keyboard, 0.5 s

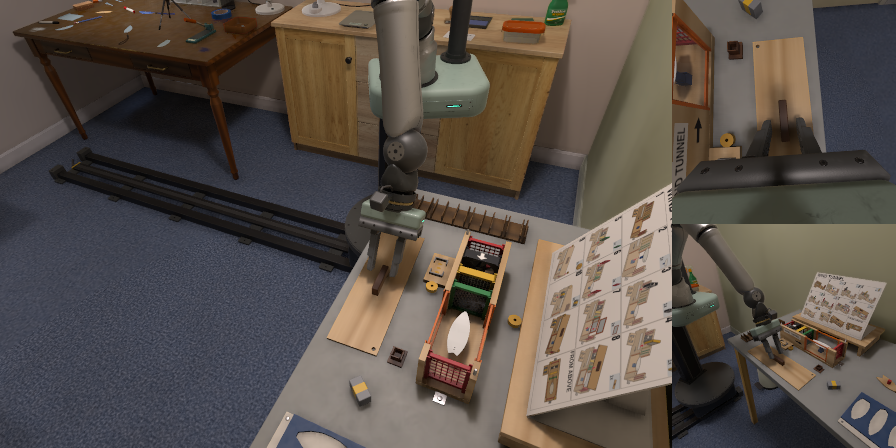R 53 630 553, -20 88 -43, -91 -1 41, 35. Base. Camera 671, -4 68 73, 100 6 0

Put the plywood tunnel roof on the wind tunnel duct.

> a4 f18 s8
